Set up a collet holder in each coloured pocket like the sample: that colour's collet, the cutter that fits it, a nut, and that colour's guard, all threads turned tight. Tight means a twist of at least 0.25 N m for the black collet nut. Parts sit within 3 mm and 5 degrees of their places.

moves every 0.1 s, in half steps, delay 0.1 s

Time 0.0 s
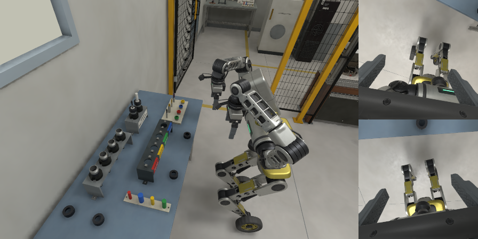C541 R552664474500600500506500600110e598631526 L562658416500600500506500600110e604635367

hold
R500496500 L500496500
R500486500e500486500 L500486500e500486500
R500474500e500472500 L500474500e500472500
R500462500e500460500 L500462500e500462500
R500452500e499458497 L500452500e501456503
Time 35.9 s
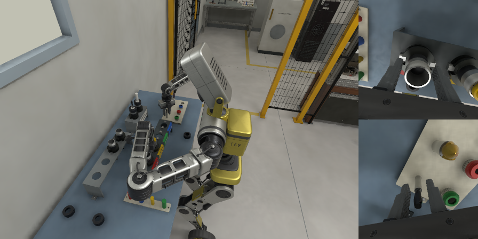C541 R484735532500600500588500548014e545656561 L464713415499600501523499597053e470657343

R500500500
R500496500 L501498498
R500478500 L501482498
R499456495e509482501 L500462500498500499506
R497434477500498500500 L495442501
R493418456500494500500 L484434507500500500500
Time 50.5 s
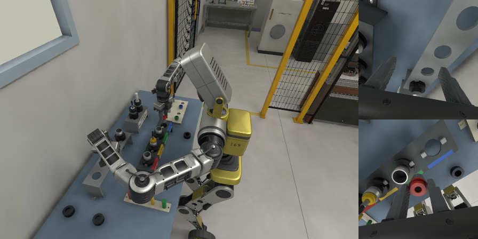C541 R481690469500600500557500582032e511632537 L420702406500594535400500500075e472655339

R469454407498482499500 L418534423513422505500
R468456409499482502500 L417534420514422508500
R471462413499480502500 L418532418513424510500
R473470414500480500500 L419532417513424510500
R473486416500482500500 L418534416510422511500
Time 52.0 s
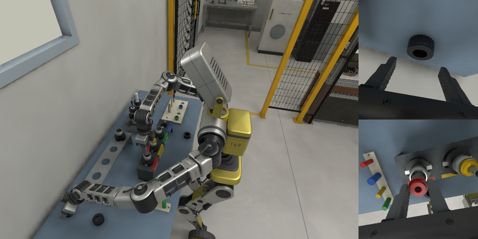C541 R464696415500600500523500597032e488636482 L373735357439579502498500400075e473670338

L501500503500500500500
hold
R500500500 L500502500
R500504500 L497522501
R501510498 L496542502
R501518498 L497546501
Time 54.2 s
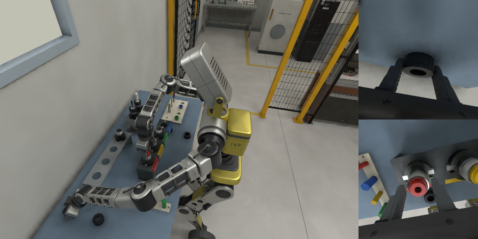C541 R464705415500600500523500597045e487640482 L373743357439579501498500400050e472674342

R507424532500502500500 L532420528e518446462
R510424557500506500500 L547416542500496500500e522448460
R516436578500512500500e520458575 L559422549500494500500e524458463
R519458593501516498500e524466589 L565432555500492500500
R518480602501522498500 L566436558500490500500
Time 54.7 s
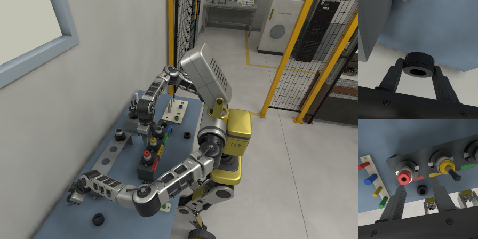C541 R466688425499600500528500596045e491631494 L382725365438579499501500400050e477663332

R519498605501524498483 L571446561500490500500
R518506606500526500500 L573452565500490500500
R520514607500528500500 L575458566501488498500
R520522607501530498500e547508593 L577462567501488498500
R519526605501528498500e551510586 L577462567500490500500
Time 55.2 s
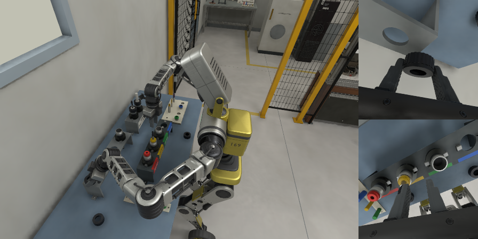C541 R471686453499600499548501588028e499629520 L401711381439579494510500401050e480658329

R520524603500528500500e557516583 L578462568500490500500
R521524606500528500500e562522579 L578462568500490500500
R521524606501528498500e565526574 L578462568498490499500
R519526605501528498500e569526567 L577462567498488499500
R519526605501528498500 L578464568501488498500
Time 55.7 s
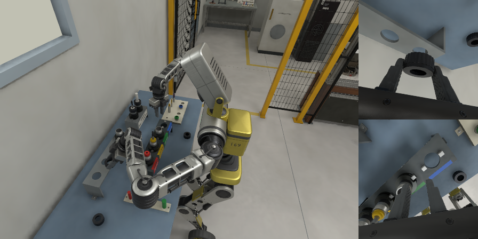C541 R476693481500600499570501572028e515634542 L421700399439578488520500402050e475653336

R519524605502528501500 L578462568501490498500e468468565
R519524605502528501500 L579462566501490498500e471460576
R521526606501528498500 L578462568500490500500e477440584
R519526605501528498500 L578462568498490499500e490418594
R519524605500528500500 L578462568498490499500e506404599
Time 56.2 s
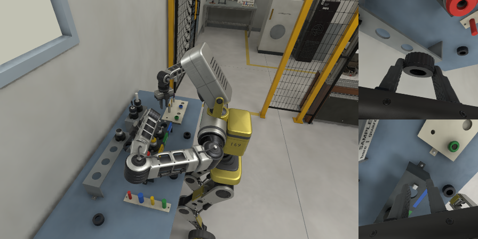C541 R481700509500600499586500551028e536643557 L442691416441579483529501404050e467643354

R521524606502528501500 L579462566498490499500e522400599
R519524605502528501500 L576466564501490498500e536406596
R519524605501528498500 L572470562501492498500e544418590
R519524605501528498500 L560484552500494500500e539442575
R519526605502526501500 L541504536e521476555
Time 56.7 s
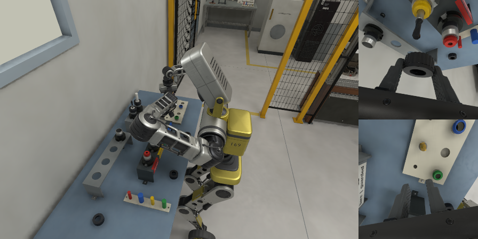C541 R487706537500600499596500528028e555653562 L462681433443579477537500407050e474618379

R518528602502520501500 L521514520e505496531
R517530596500516500500 L508508507501500498500
R513534575501512498500
R509536547503508499500
R504526524 L500500500
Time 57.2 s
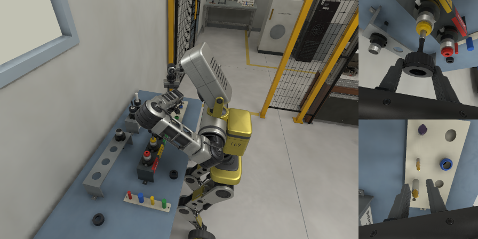C541 R491714563500600499600500510028e563658562 L468682438443579476539500408050e476615387

R502512508
hold
hold
hold
L498504499
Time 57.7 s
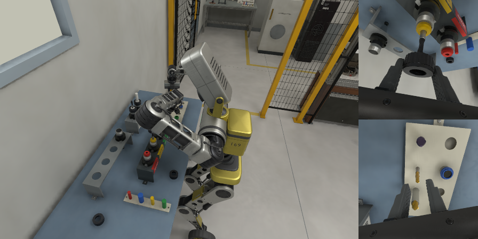C541 R492718566500600500600500508028e564658562 L468683438443579476539500408050e476615387

L497510498
L498522499
L500534500
L500544500
L500550500
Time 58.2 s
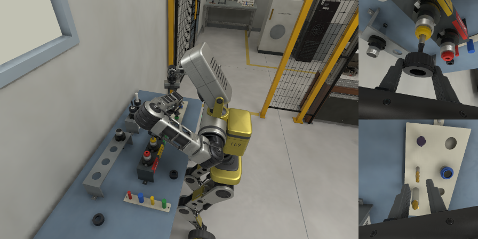C541 R492718566500600500600500508028e564658562 L468687438443579476539500408050e475617389

L500550500
L502546501
L500536500
L500528500
L502520501
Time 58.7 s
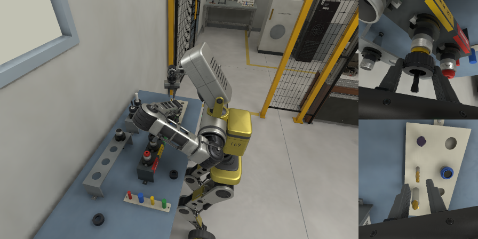C541 R492718566500600500600500508028e564658562 L468700438443579476539500408050e472623393

L502516501
L500512500
L500510500
L500506500
hold
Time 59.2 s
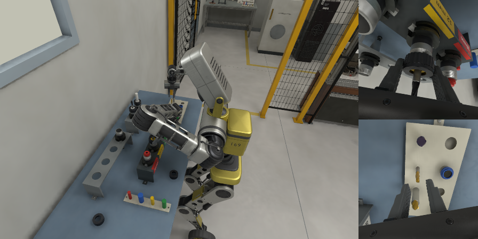C541 R492718566500600500600500508028e564658562 L468704438443579476539500408050e471626395

hold
L500502500500500500511
hold
hold
hold
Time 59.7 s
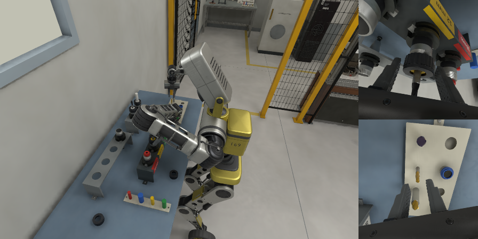C541 R492718566500600500600500508028e564658562 L468704438443579476539500408061e471626395

L500502500502498492500
L500504500510498480500
L500504500513496470500
L500502500515496467500
L502504501515496467500
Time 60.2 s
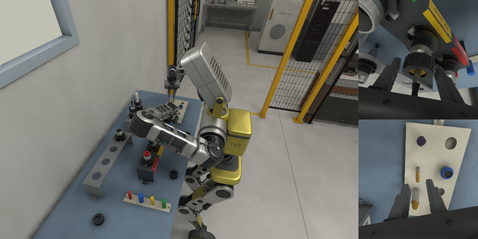C541 R492718566500600500600500508028e564658562 L468705438457588481541500409061e469628388

L503504502515496467500
L503502502515496467500
L502500501517494468500
L503502502517494468500
L503502502516496470500
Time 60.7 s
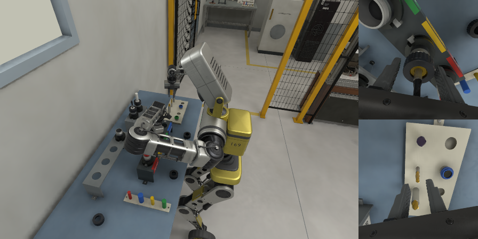C541 R492718566500600500600500508028e564658562 L468705439483598492544500410061e465635374

L502500501512498477478
L500500500505498487500
hold
hold
L499500502500514500500
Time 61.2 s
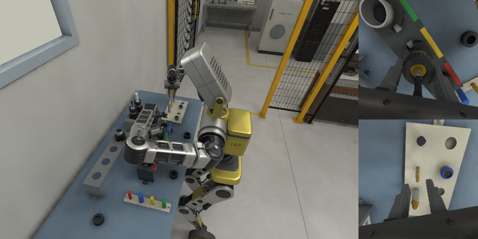C541 R492718566500600500600500508028e564658562 L469706439500600500546500411049e464640368

L499500502500536500500
L499500502500566500500e499504502
L499500502500592500500
L500500500500608500500
L500500500500614500500
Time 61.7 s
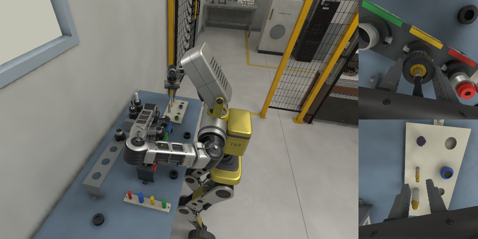C541 R492718566500600500600500508028e564659562 L469706439500600500494500400049e464641368

L500500500500614500500
L500500500500614500500
L500500500500614500500e498508499
L498500499500614500500
L499502497500614500500
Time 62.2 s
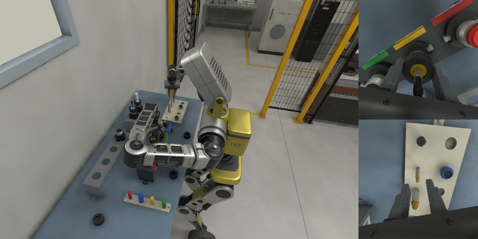C541 R492718566500600500600500508028e564659562 L469706439500600500410500456049e463645368

L499502497500614500500
L498502499500614500500
L497502498500614500500
L497502498500614500500e499506497
L497502498500614500500
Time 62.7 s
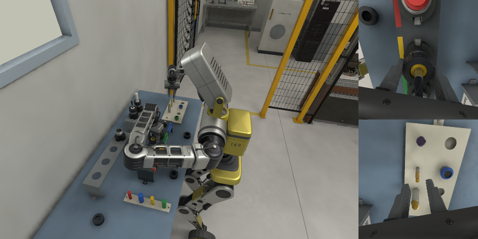C541 R492718566500600500600500508028e564659562 L469706439500600500417500555049e462649367

L496502500500612500500
L496502500500612500500
L496502500500614500500
L496502500500614500500
L495502501500614500500e499504497
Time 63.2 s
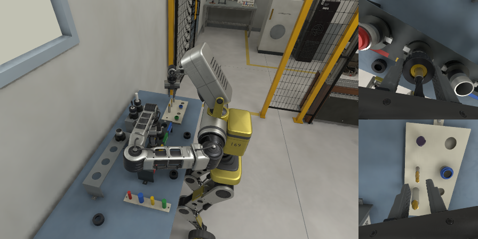C541 R492718566500600500600500508028e564659562 L470706439500600500506500600049e462651367

L495502501500614500500
L495502501502614501500
L495502501502614501500
L495502504502602501500
L495502504502580501500
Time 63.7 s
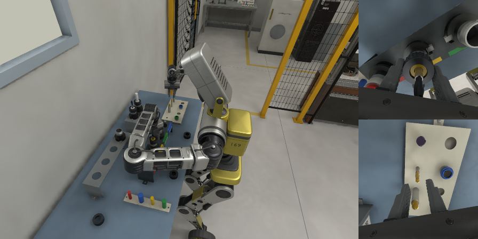C541 R492718566500600500600500508028e564659562 L469706439500600500589500546049e462654367

L495502504502552501500
L497502505502524501500
hold
hold
L497502505502500501511
